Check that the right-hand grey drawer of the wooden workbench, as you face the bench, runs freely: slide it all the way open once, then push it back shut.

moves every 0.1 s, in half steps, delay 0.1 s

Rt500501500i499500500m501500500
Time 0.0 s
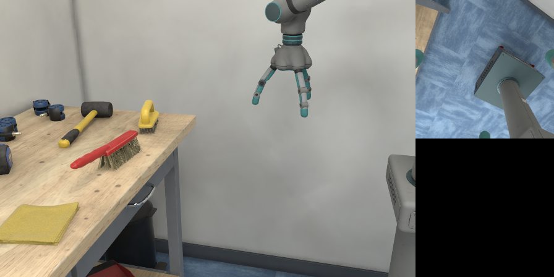C522 R561597577500600500597500475184t500394679i591553679m409553679e622489498

R494504495500498503500t500512500i490494500m510494500
R483510486501494506500
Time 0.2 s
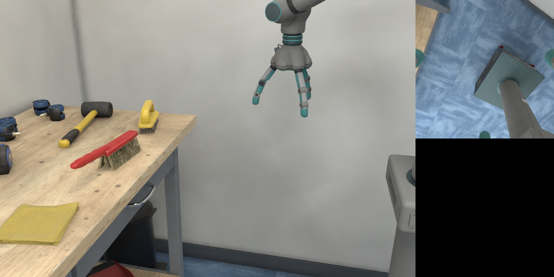C522 R560597577499600500597501475184t500397679i589551679m411551679e622488498

R470518476503490510500t500511499i491495499m509495499
R461526469503486512500t500507499i491495499m509495499
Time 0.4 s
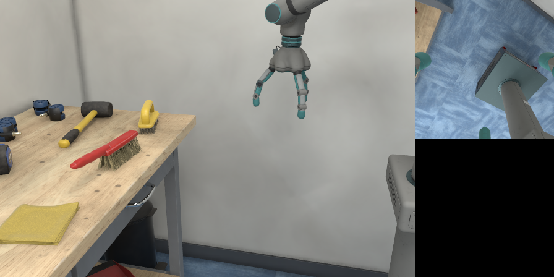C522 R557599574496600501598504479167t500407679i581547679m419547679e622488497

R450534460505482517500t500506500i490495500m509495500
R437540453505480522500t500506500i490494500m510494500
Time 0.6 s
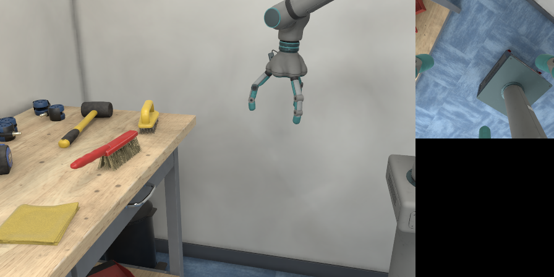C522 R551603570490600502598510485156t500411679i575544679m425544679e622488496

R434542451506478525500t500506500i489494500m511494500
R434542451505476527500t500507500i490494500m510494500
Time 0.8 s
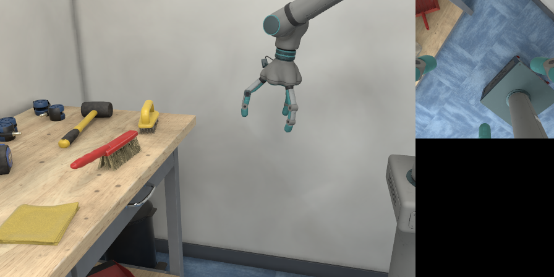C522 R544608565482598503598519494144t500415679i569540679m430540679e622489494

R436542449506476528500t500507500i490494500m510494500
R436540452505478529500t500508500i490494500m510494500
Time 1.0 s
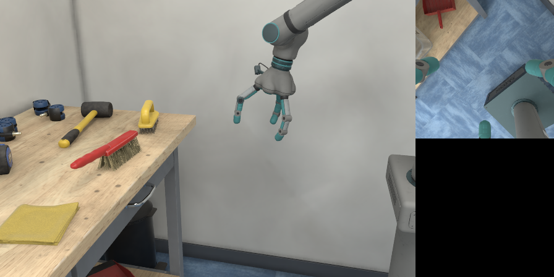C522 R536613559472596503596528504132t500419679i563537679m436537679e621489494

R437540453505478529500t500509500i490494500m510494500
R439538455505478529500t500509500i490494500m510494500
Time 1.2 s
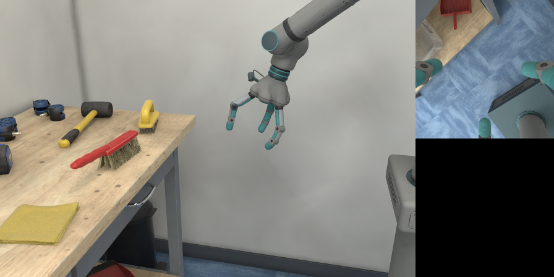C522 R529617554462592502592538512120t500424679i557533679m442533679e620490494

R442538457505480529500t500509500i490494500m510494500
R443536460506480531500t500509500i490494500m510494500
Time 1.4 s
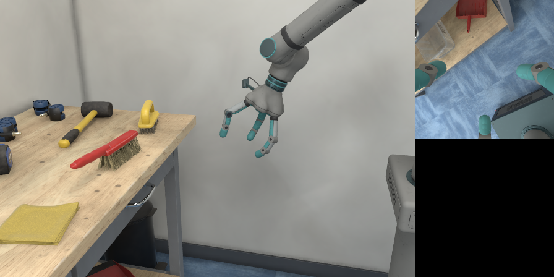C522 R522621549453588501586546520107t500430679i552530679m448530679e617491495

R444534461508480529500t500511500i490494500m510494500
R447532464508482529500t500512500i491495500m509495500e486534512
